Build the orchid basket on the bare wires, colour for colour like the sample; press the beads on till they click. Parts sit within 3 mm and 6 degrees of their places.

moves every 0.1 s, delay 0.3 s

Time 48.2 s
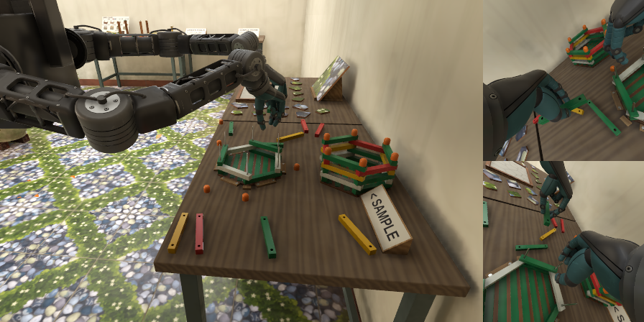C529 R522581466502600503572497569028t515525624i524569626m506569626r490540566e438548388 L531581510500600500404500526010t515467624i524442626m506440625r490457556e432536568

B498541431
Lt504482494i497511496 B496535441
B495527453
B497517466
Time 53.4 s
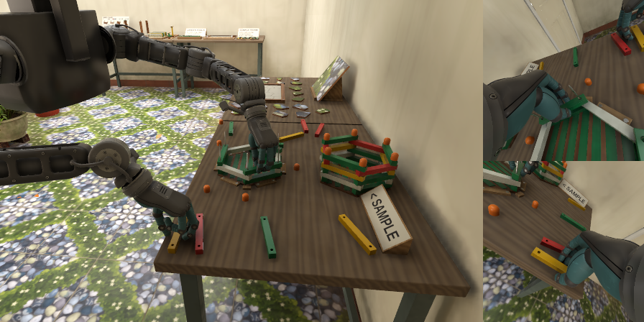C529 R465613382500600500600500492028t515525624i523568626m506568625r490540566e353556360 L515604438497600497454501589010t515467625i525442626m507440625r490457556e465550541

Rt500504501i500494500m500494500 Lt500502500i500498500m500498500
Rt500504500i500493499m500494499 Lt500504500i500495500m500495500
Rt500504500i500494500m500494500 Lt501507500i501487500m500490500r500501503
Rt500506500i500494500m500495500 Li499490499m500492500r500501505
Rt500501500i500500499m500495500 Lt500503499i499495499m500497500r500501505
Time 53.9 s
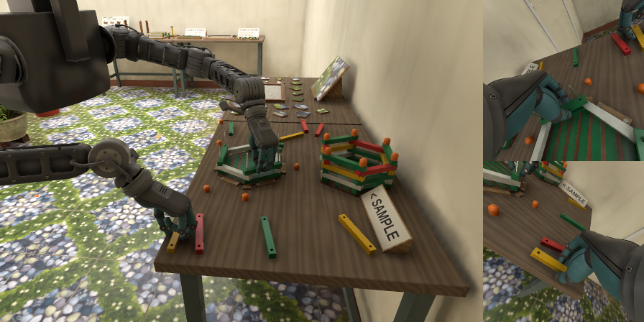C529 R465613382500600500600500492018t515529625i524562626m506562626r490540566e353556360 L515604438497600497454501589014t515469625i525441626m507439625r490457556e465550541

Rt500507498i499497499m500498499 Lr500501506
Rt501514495i499494497m500496497r500500497 Lt500499500r500501505
Rt502520493i498491497m499494496 Li500501500r500501505
R501492501t502518494m499493496r500500497 L500491500
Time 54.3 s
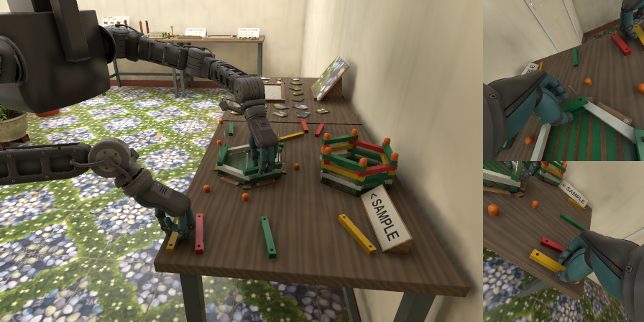C529 R465613382500600500600500492013t515530625i524558626m506558626r490540566e353556360 L515604438497600497454501589029t515475624i524431625m507432625r490458560e465550541

R502476503500499500500i498490497m499491496r500500497 L500475500e503486503
R506466510500495499500 L501458500e505478502
R513468522500489499500r500500497 L502447501e505474502
R518476533500484500500 L505452510
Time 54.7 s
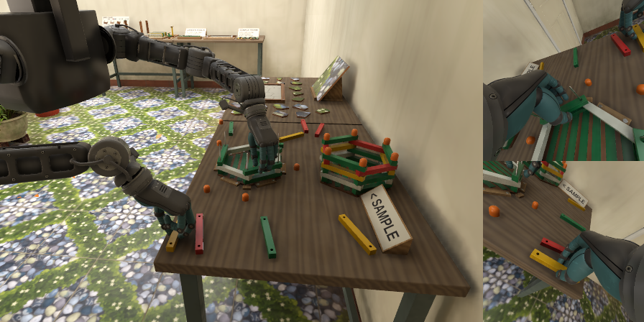C529 R465611382500600500600500492011t515532624i523558625m506558625r490540563e353556360 L515602438497600497454501589027t515474625i524432625m507432625r490460566e465549541

R522481539500482501500r500501497 L510466524500499500500
R523483541500481500500 L517484538501499500500
R523484541500480500500 L521497547501499500500
R522485540500480500500r500501498 L524503551
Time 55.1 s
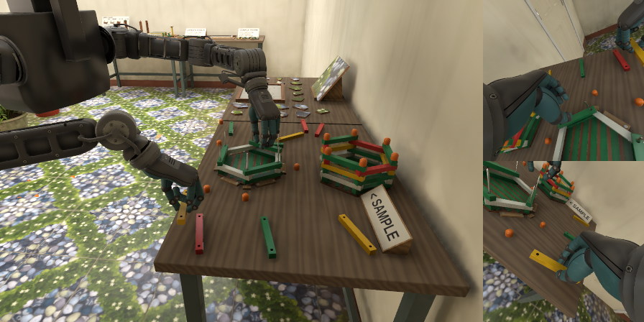C529 R470599391500600500600500508011t515532624i524558626m506558625r490540560e358554361 L517583440497600497454501589027t515474625i524432625m507432625r490460566e466541543

R522485540500480500500 L524505553501499499500e498502536
R523485540500480500500 L525505553e497501533
R523484540500480500500r500501499 L525507553501499499500e496500531
R522484540500481500500 L524511551
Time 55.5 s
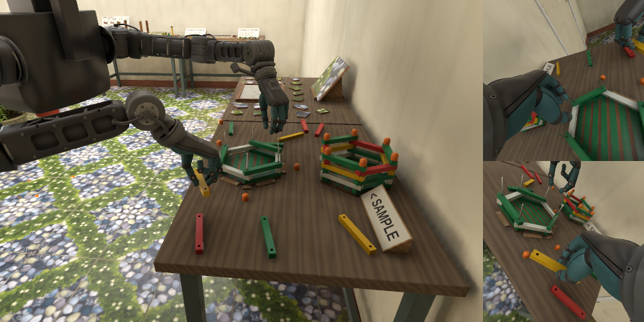C529 R479593408500600500594500535011t515532624i524558626m506558625r490542557e372555365 L525581459498600498453501588027t515474625i524432625m507432625r490460566e467540556

R522484540500481500500 L523516550501499500500
R522487540500481500500e536491527 L523522549
R522488539500481500500 L523525548501499499500
R519493534500483499500 L522526546
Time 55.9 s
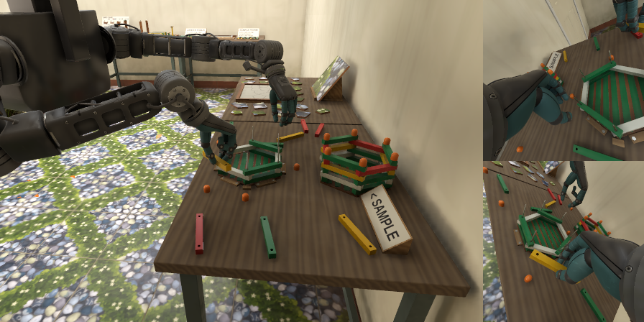C529 R488586424500600500580500559011t515532624i524558626m506558625r490543556e386554373 L535585480499600499452501588027t515474625i524432625m507432625r490460566e465541568

R514500526500487500500 L521526544500499499500
R508504515500493500500 L518523539
R503503506500497500500 L514517529500499500500
L508510517
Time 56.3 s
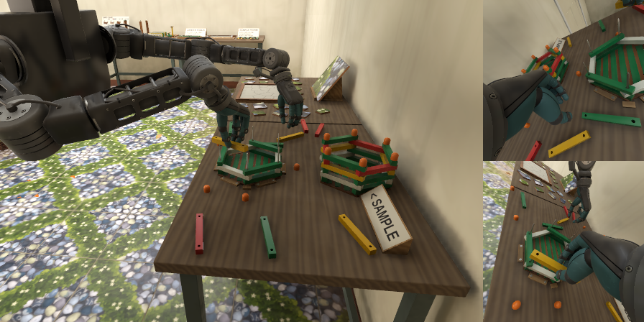C529 R497582439501600500563500578011t515532624i524558626m506558625r490543556e400551385 L544594500500600500451500587027t515474625i524432625m507432625r490460566e463545575

hold
L501501502
hold
L500500500
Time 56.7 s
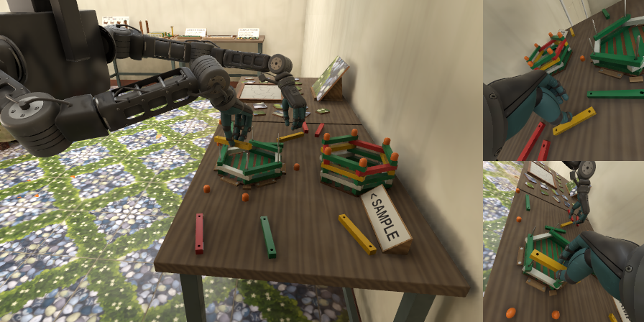C529 R498583442500600500559500581011t515532624i524558626m506558625r490543556e404551389 L549601510500600499450500587027t515474625i524432625m507432625r490460566e462548577

hold
hold
R501503500503500502500 L497512504501500500500
R502506500505500503500 L495524508e496506507
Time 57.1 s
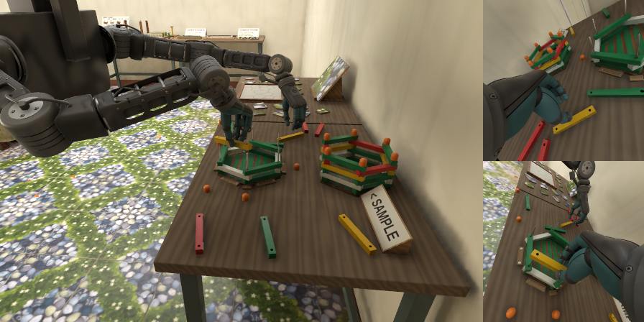C529 R498583441500600500559500580011t515532624i524558626m506558625r490543556e403551389 L549601511500600500450500587027t515474625i524432625m507432625r490460566e462548577

R502508500505500503500 L495530508e495508506
R500506501502500501500 L497524505
R500507500 L499517501
R500509499 L500511500
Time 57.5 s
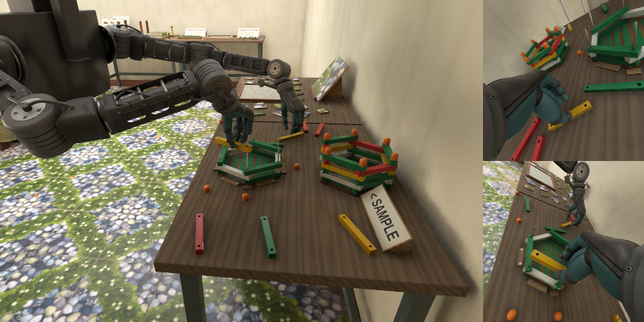C529 R498585441498600504560498580011t515532624i524558626m506558625r490543556e404552390 L548607513500600501450499587027t515474625i524432625m507432625r490460566e461550579

R500516500
R500521500
R500525500 L500500500
R500524500
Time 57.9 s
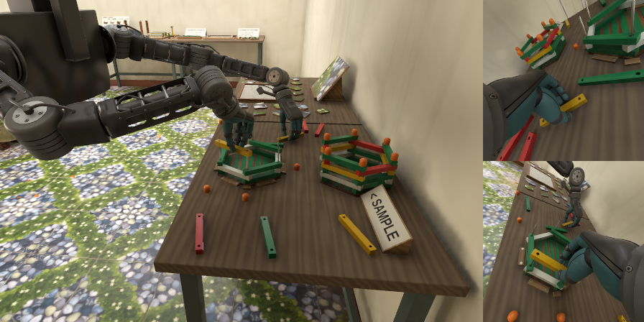C529 R498588442497600505560497580011t515532624i524558626m506558625r490543556e404553390 L547613513500600500450499587027t515474625i524432625m507432625r490460566e460552579

R500518500
R500511500
hold
hold
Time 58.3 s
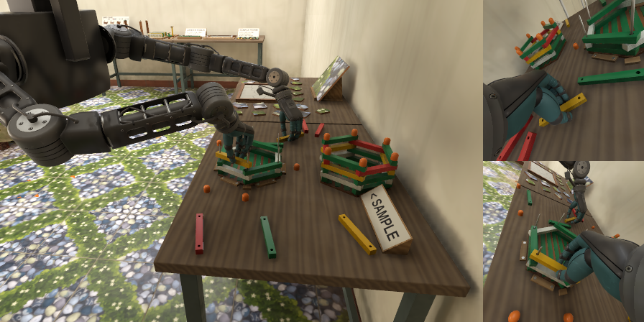C529 R498598442497600505560498580011t515532624i524558626m506558625r490543556e403557391 L547613513500600500450499587027t515474625i524432625m507432625r490460566e460553579

R500500499
hold
R500500500
Rt501509498i499495498m500496498 Lt500494500i500505500m500504500
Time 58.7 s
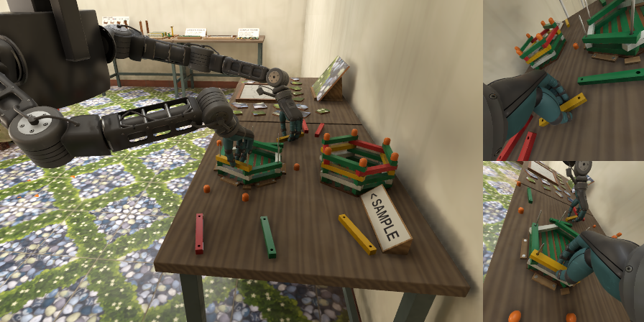C529 R498600442497600505560497580011t515532624i524558626m506558625r490543556e402559392 L547613513500600501450499587027t515474625i524432625m507432625r490460566e460553579

Rt500499500i500499500m500499500
Rt500498500i500502500m500502500 Lt500494500i500505500m500504500
Rt500496500i500504500m500504500 Lt500495500i500505500m500505500
Rt500493500i500512500m500510500r500499502 Lt500495500i500505500
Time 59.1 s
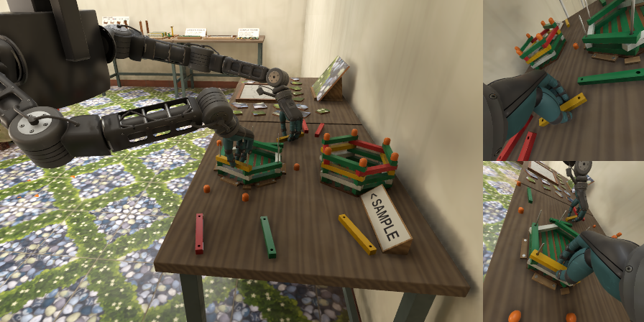C529 R498600442497600505560497580011t515532624i524558626m506558625r490543556e402559392 L547613513500600500450499587022t515472625i524434625m507434625r490460566e460553579

Rt500493500i500510500r500499505 Lt499495500i500505500m500505500
Rt500498500i500506500m500506500r500499505 Lt500496499i500502500m499501500
Rr500499505 Lt501489496i499504498m499503498r500500498
Rr500499505 Lt502483494i498507497m499506497r500500497
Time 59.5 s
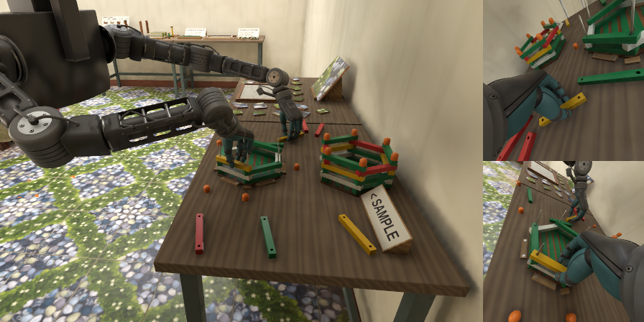C529 R498600442497600505560498580024t515526625i524565626m506565625r490542557e402559392 L547613513500600500450499587013t515467625i524439626m507439625r490460566e460553579

Rr500499505 Lt502481493i498509496m500508496
R500493500 L500490500r500500497
R500481500 L500474500t502483494m500509497r500500497
R501468500e502484495 L500457500
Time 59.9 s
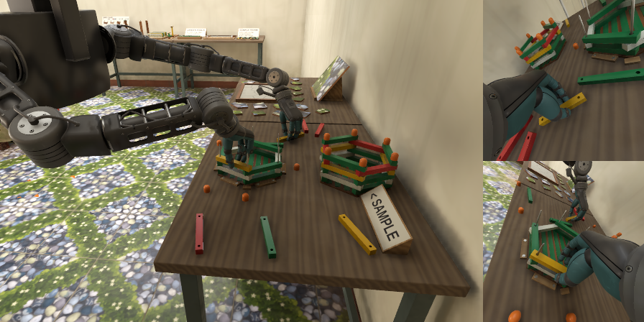C529 R498600442497600505560498580028t515525625i524569626m506568625r490541563e402559392 L547613513500600501450499587011t515465624i523439626m506439625r490460564e460553579

R501461500 L500447500r500500497
R500464500 L500450500
R500473500 L500461500e502482503
R500484501 L499477500500500500500m499508496r500499497
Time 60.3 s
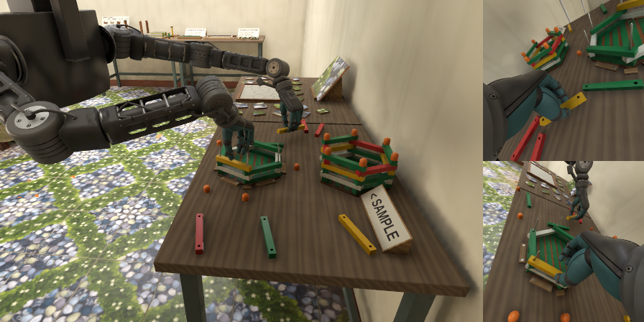C529 R498591442498600505560497580028t515525625i524568626m506568625r490540566e403556391 L547602513500600500450500587010t515465624i523440625m507439625r490460561e461549581

R500492501 L499489500
hold
L500500500r500499499
hold
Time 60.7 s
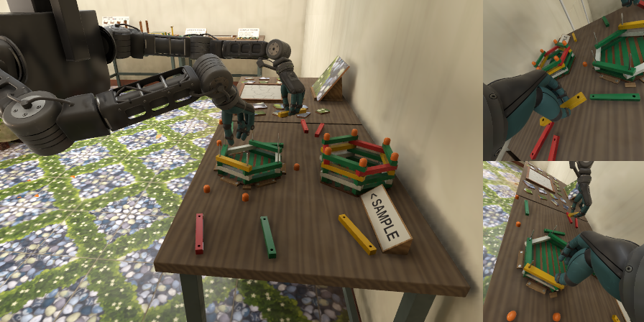C529 R498581442497600505560498580028t515525625i524568626m506568625r490540566e404550390 L547588513500600500450500586010t515465624i523440625m507440625r490459558e461543582

hold
B501497506
B502491516
B504484529
B506477541
